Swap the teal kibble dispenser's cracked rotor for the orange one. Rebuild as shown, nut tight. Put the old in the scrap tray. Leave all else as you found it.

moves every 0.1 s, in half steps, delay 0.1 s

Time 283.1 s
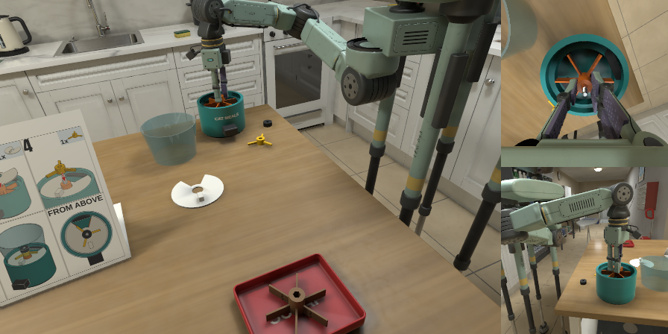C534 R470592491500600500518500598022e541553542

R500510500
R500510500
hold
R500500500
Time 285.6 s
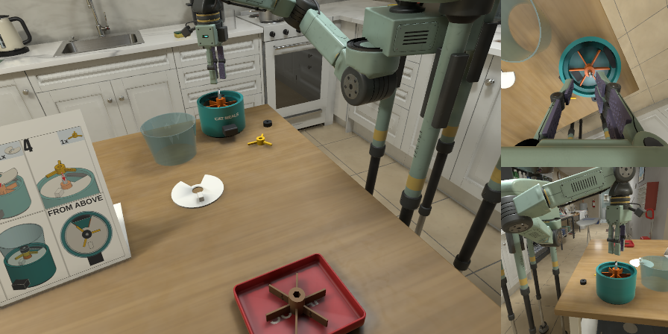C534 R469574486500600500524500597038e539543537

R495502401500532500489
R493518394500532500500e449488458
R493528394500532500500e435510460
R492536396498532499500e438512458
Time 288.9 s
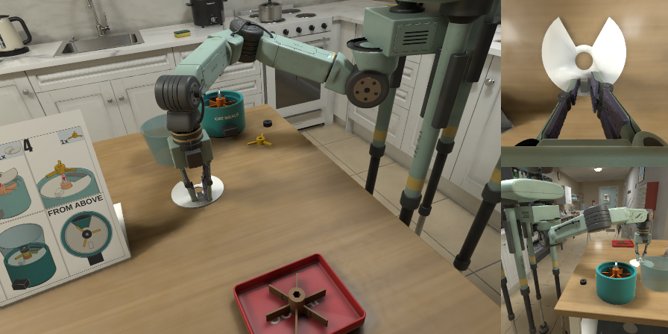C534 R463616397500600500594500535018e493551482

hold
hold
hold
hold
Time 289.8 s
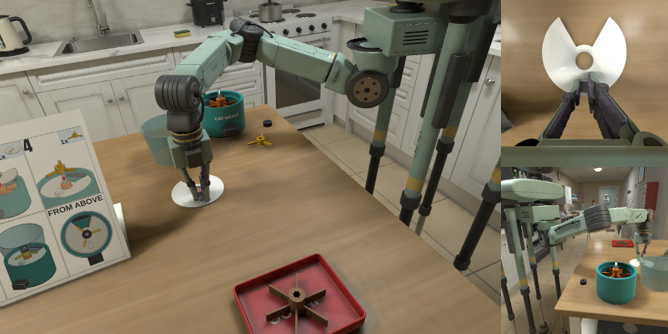C534 R463615397500600500594500535011e493551482

R502424513
R503406528e514480521
R506404546e512492533
R505414567e520488549
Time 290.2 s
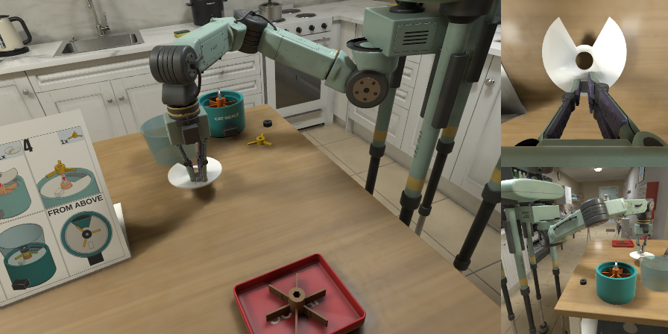C534 R464600400500600500594500535011e496546485

R508428578
R510440590
R512450599500502500500
R512460605
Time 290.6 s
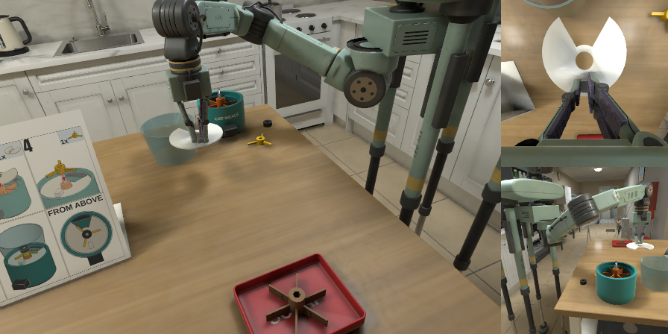C534 R465584416500600500594500535011e502542497

R511470607
R512478609e547508574
R512486609e546514570
R512492611503502499500e559504570
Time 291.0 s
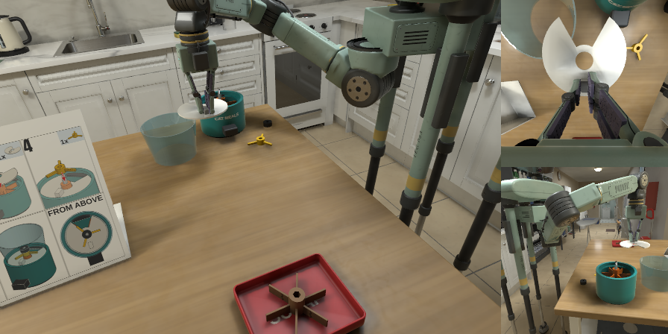C534 R468577435499600499594501534011e512541514

R513498614e564502567
R514502612
R512508609
R511512601
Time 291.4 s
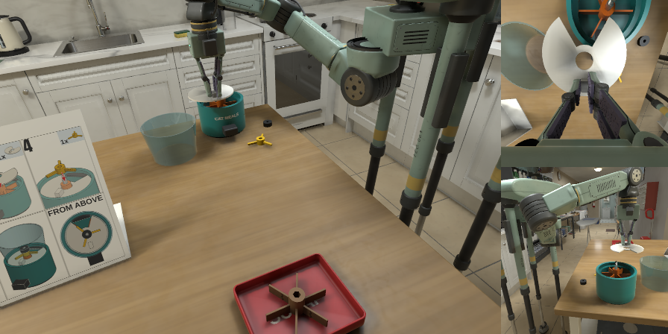C534 R470576459499600500594501533011e525543528

R510514590
R507514563
R503512537e527502515
R501508517e515494505
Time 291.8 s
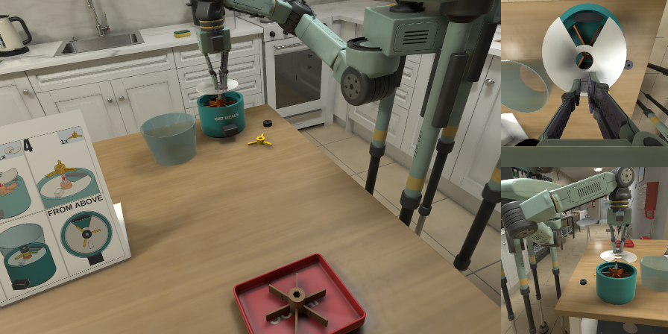C534 R473579480500600499594500533011e536548538

hold
hold
hold
R501502498
R501506498500502500500
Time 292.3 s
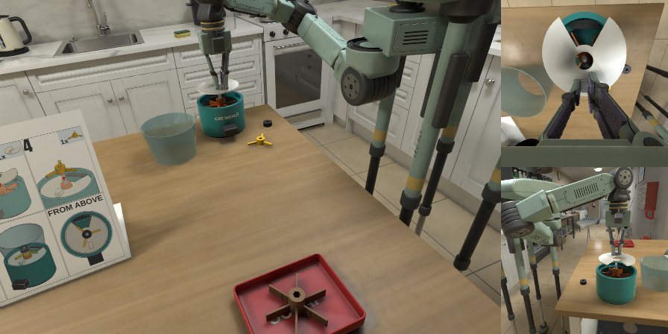C534 R473580482500600500594500533011e538547538

R500510500
R500510500
R500510500
R500510500
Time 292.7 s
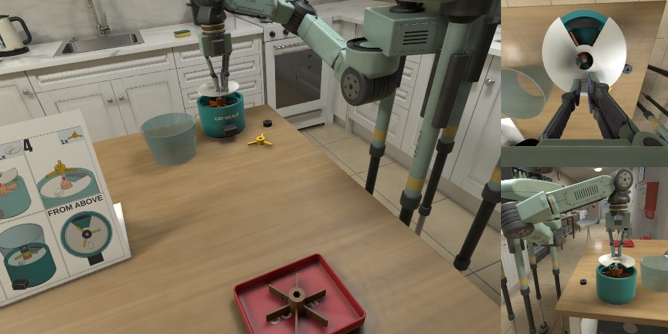C534 R473581482500600500595500533011e538548539

R500512500
R500512500
R500512500
R500510500
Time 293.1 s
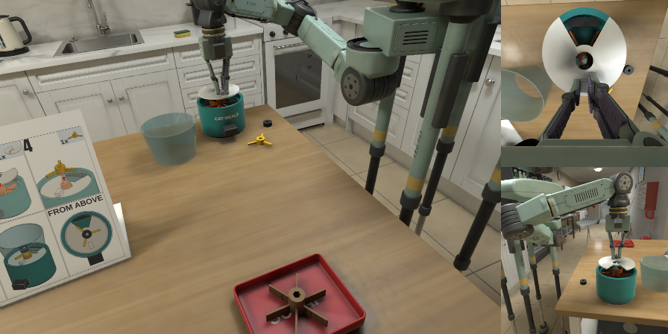C534 R473584482500600500595500533011e538549539

R500510500
R500510500
R500512500
R500512500
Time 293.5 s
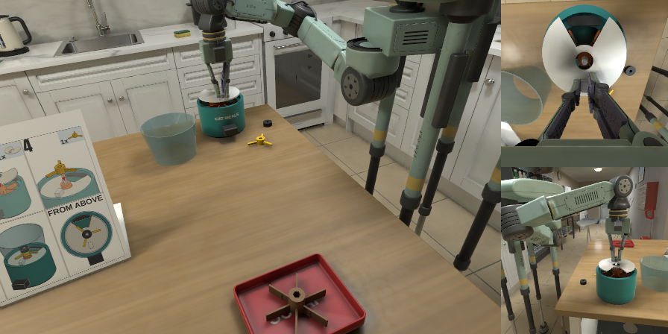C534 R473586482500600500595500533011e538550540

R500510500
R500510500
R500512500
R500512500
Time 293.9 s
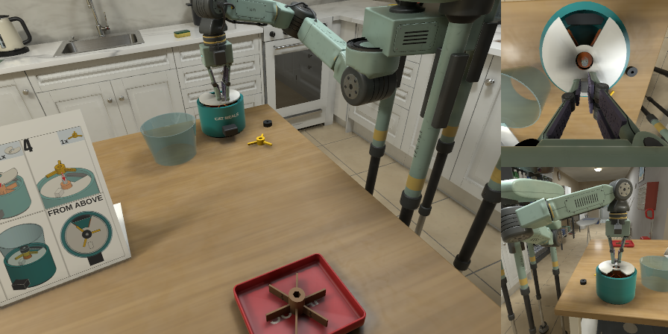C534 R473588482500600500595500533011e538551540

R500510500
R502510501
R502510501
R500512500
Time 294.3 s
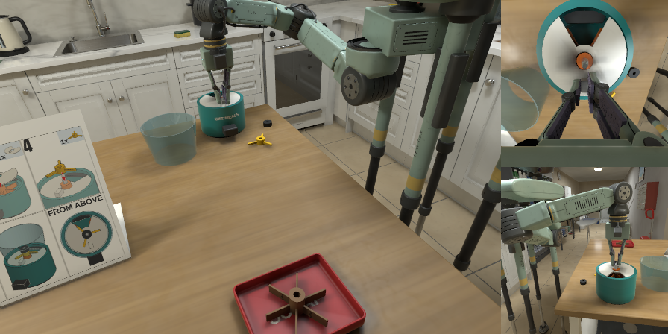C534 R473591482500600500595500533011e538552541

R498510499
R500510500
R500506500
hold
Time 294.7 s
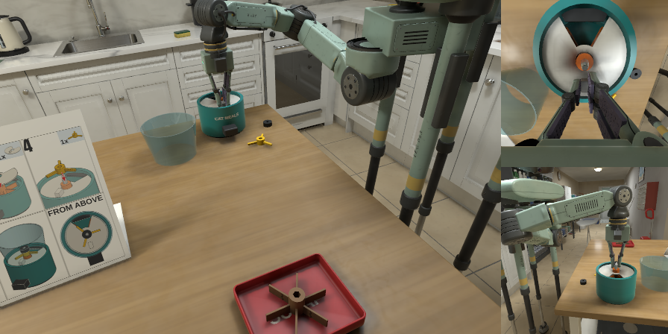C534 R473593482500600500595500533011e538553541

hold
R500504500500500500515
hold
hold
hold
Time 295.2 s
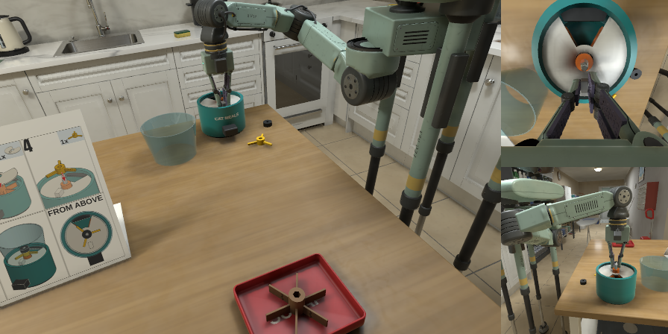C534 R473594482500600500595500533015e538553541

hold
hold
R500494500
R500482500
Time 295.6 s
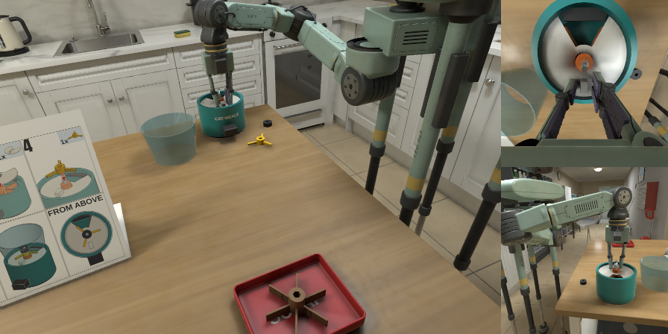C534 R473594482500600500595500532026e538553541

R500466500
R500448500
R500440500500498500500
R503438497500496500500
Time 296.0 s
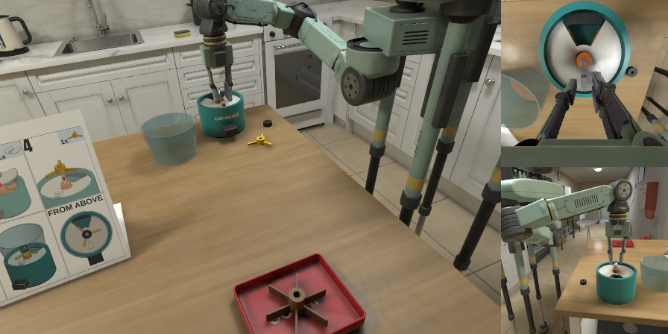C534 R473587482500600500595500533026e538550540

R516452489500488500500
R533470475500474500500e499498497
R553496461501458498514e496514505
R566522448501446498500e508510509
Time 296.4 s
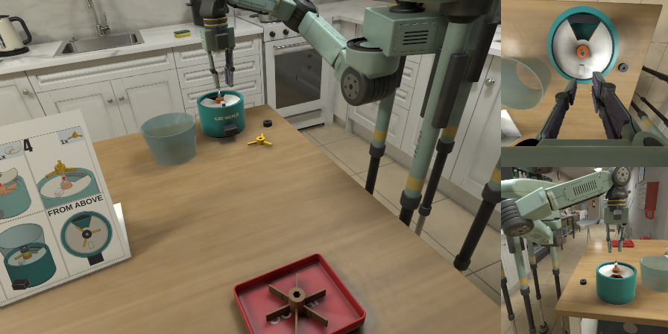C534 R476577480500600500591500542026e538546538

R573546446500438500500e514506509
R569562449500436500500e504524512
R562574453499436497500e492538512
R552584458499436497500e497528509
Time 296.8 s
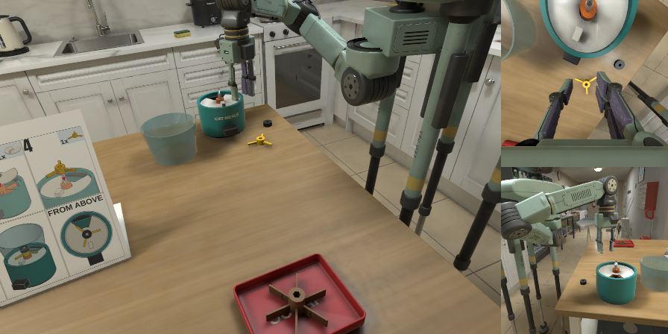C534 R491585469499600501566500575040e540549540

R540586469498440499500e499530510
R530582480498448499500e491546510
R516570489499462497500
R508550494500478500500
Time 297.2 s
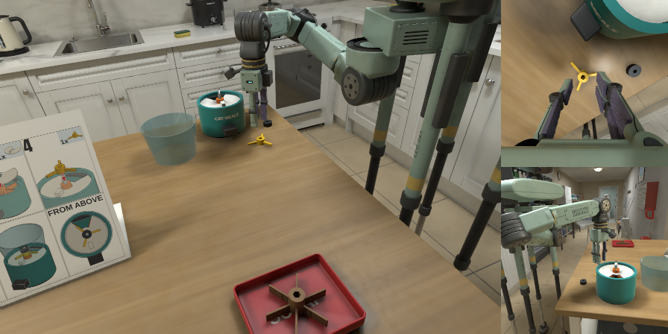C534 R500602462500600500528500596040e538557542

R503526497500492500500
R502510501
hold
R500500500
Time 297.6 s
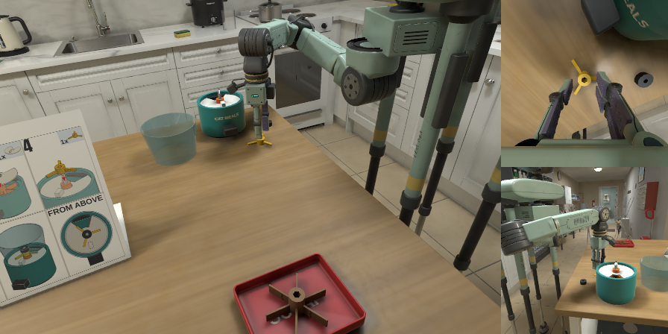C534 R501609461500600500518500598040e537561543

hold
R498504499
R498514499
R500522500
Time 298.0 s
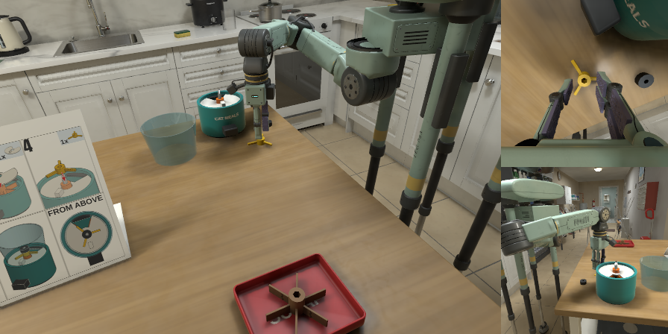C534 R500610461500600500519500598040e537561543

R500524500500498500500
R500518500
R500508500
hold
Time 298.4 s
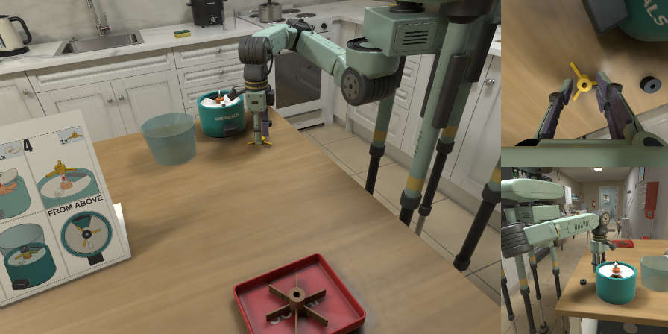C534 R500614461500600500518500598040e536563543

hold
R500500500500500500476
hold
hold
hold
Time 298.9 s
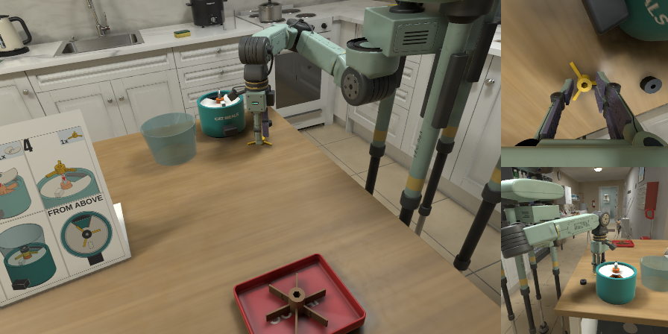C534 R500614461500600500518500598034e536563543

hold
hold
hold
hold
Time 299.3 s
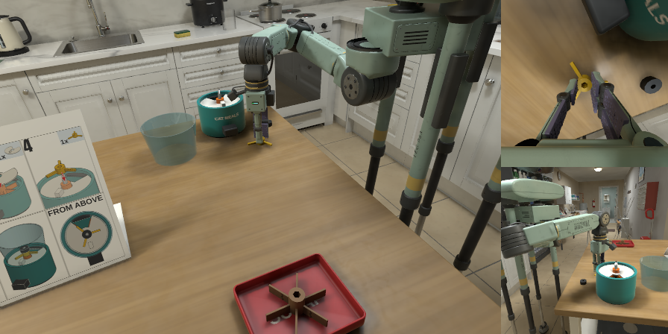C534 R500614461500600500518500598023e536563543

R500500500500500500490
hold
hold
hold
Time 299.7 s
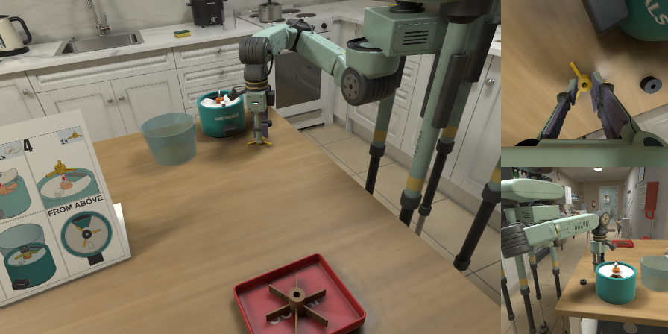C534 R500614461500600500518500598022e536563543

hold
R500488500
R499474502500496500500
R499448504500484500500
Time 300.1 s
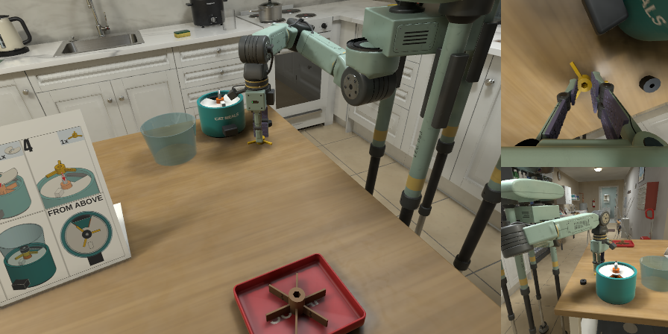C534 R500613461500600500518500598022e537563543

R496428505500472500500e508462494
R489410509500460500500e511448491
R482404517500452500500e508458490
R470406528501448498500e513456492
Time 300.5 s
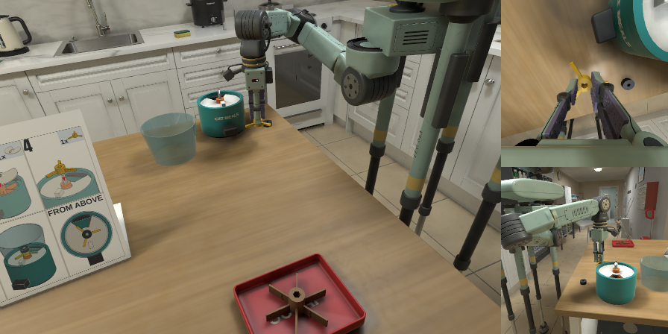C534 R499597463500600500495500600022e538556542

R460414539501448498500e511462491
R448428550500448500500e513468494
R436444561500446500500e506482496
R429466569502448501500e504486495
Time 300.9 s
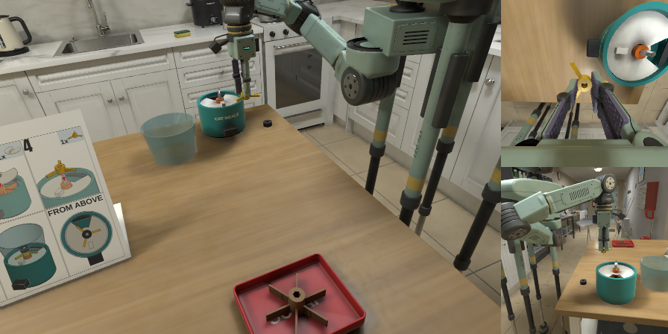C534 R490580472500600499458501591022e541548540

R426486570502450501500e497498497
R429500567501454503500e499496497
R438510562501460503500e496500499
R456512544501476503500e496504501
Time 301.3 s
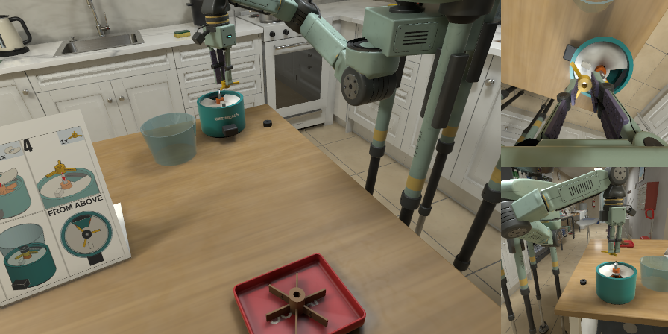C534 R475577486501600499429501570022e540547540

R472510527502490501500
R485506512502496501500
hold
R500502500
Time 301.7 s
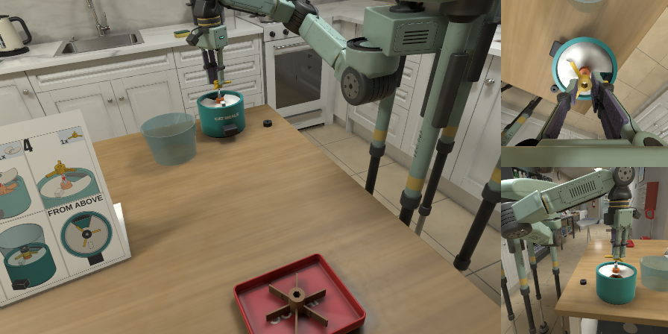C534 R470578491500600500423500564022e539548540

hold
hold
R500504500500502500500
R500506500
R500510500500502500500
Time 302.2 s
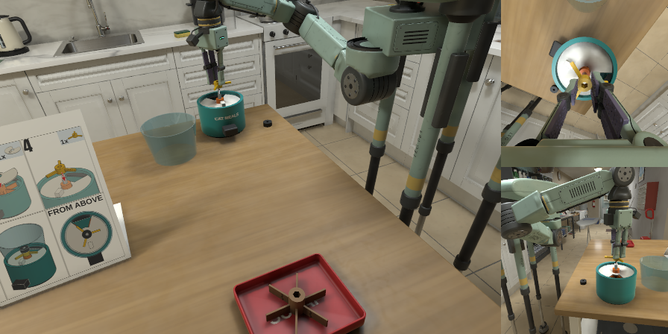C534 R470579491500600500424500565022e539548540

R500510500
R500512500
R500512500
R500512500
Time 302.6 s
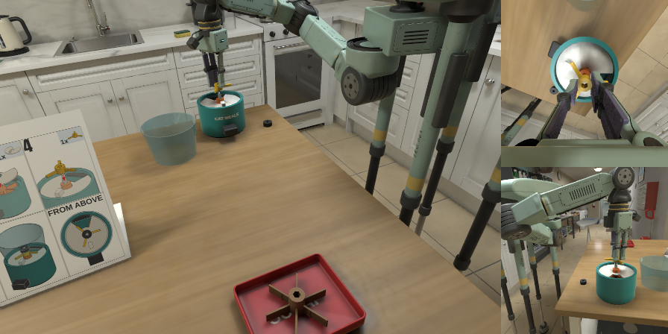C534 R470581491500600500424500565022e539549540

R500510500
R500510500
R500510500
R500510500
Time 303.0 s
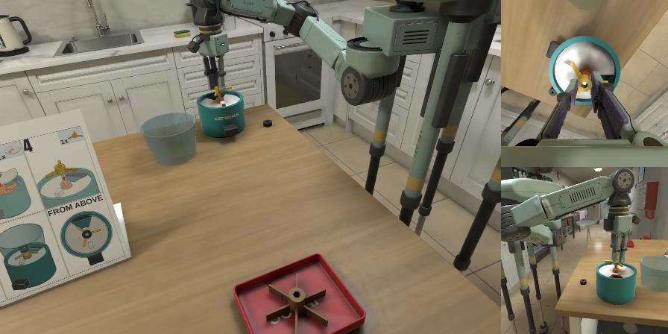C534 R470583491500600500424500565022e540550541

R500510500
R500512500
R500512500
R500512500
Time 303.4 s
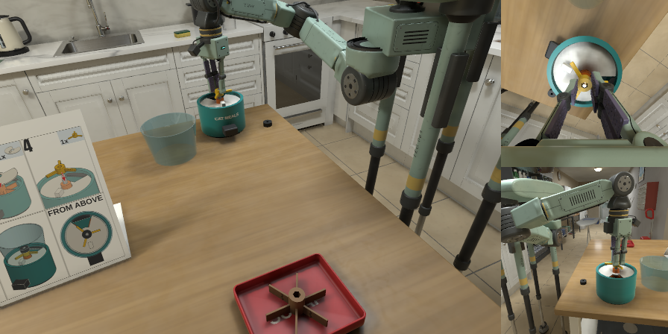C534 R470586491500600500424500565022e540551541

R500510500
R500510500
R500508500
hold
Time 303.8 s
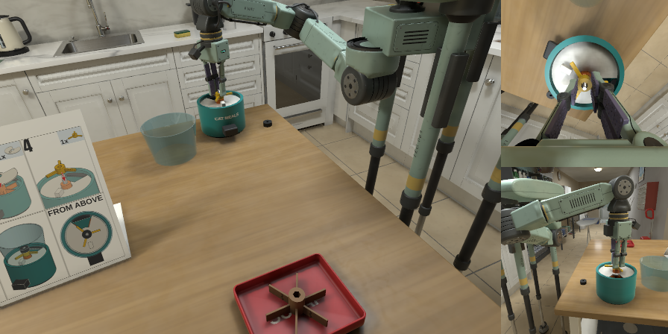C534 R470588491500600500424500565022e540552542

hold
R500500500
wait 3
R500500500500500500515
hold
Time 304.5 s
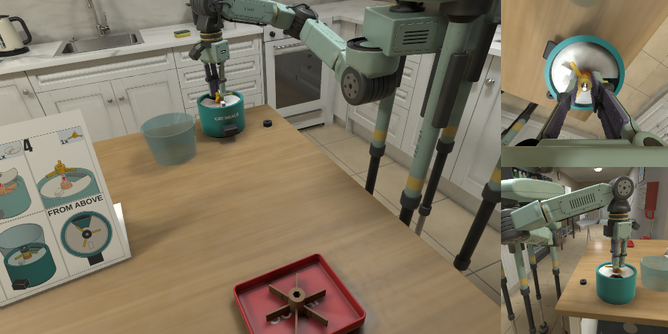C534 R470588491500600500424500565022e540552542

hold
hold
hold
hold
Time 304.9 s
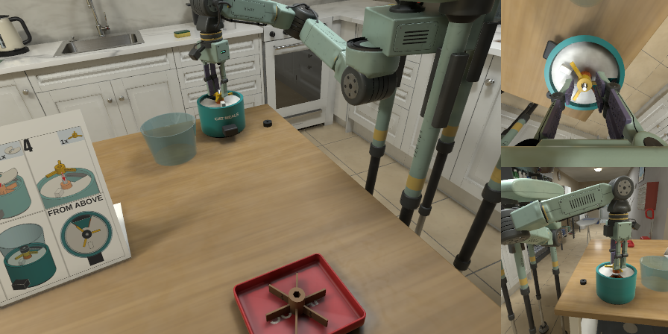C534 R470588491500600500424500565038e540552542

R500496500
R500488500
R502474501
R504456499500498500500
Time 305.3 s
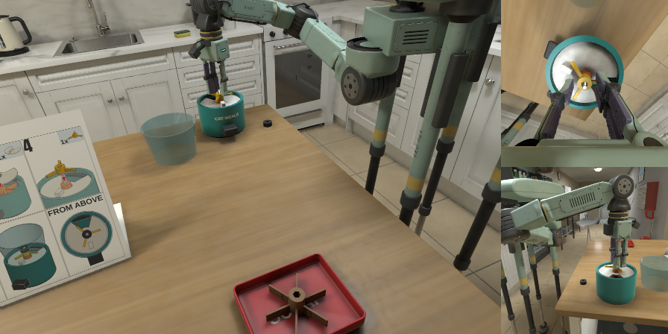C534 R470586491500600500424500565038e540552541

R517444499500488500500
R542442499500468500500e536462499
R569452502500452500507e556470510
R590472500500442500500e567486520
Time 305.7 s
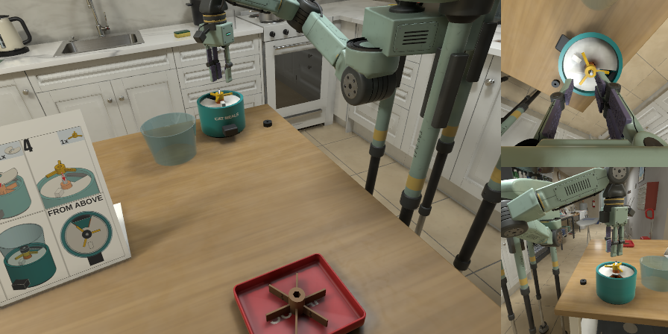C534 R476575491500600500415500553038e543547541

R595502500500440500500e573504526
R593532499501438498500e575516529
R584556500499438497500e572526526
R570576500499438497500e568526523
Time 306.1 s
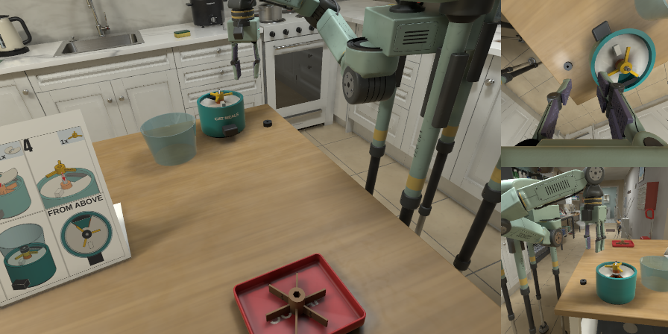C534 R495577491499600501401499512045e558546545

R553590499499438497500e560526518
R538596500499438497500e546530515
R527598501499440497500e525552519
R515588501500448500500e506562519
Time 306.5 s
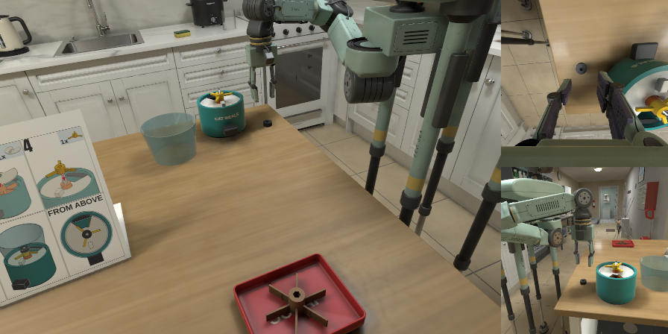C534 R505596491500600500405500468045e570552550

R509574499500460500500
R504552499500478500500
R500528500
R500512500
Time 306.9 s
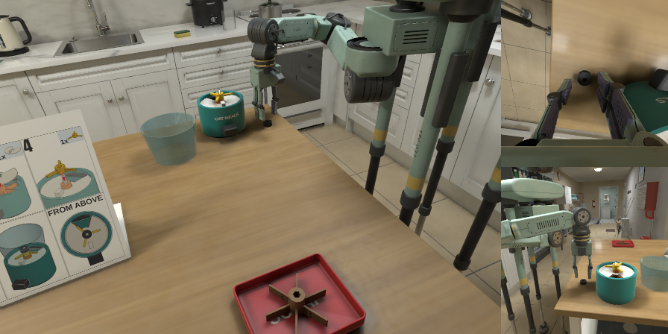C534 R507609491500600500416500446045e571563553

R500502500500500500500
hold
hold
R500512500
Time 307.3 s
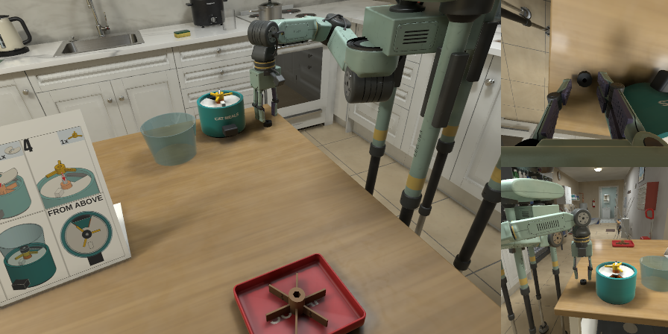C534 R507610491500600500416500446045e571564553

R500524500
R500530500
R502526501
R502516501
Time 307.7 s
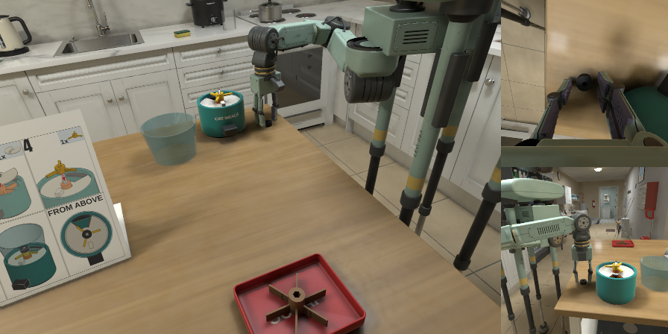C534 R507614491500600500416500446045e571566553

R500506500
hold
R500500500500500500477
R500500500
hold
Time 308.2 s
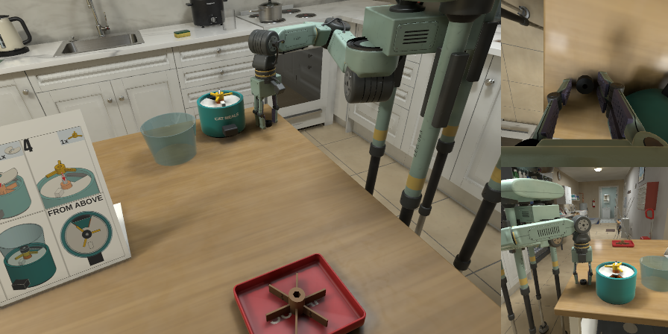C534 R507617491500600500416500446044e571567553

hold
hold
hold
hold
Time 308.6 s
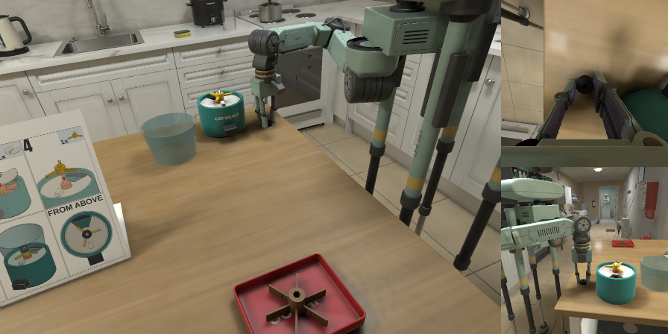C534 R507617491500600500416500446028e571567553

hold
R500500500500500500490
hold
hold
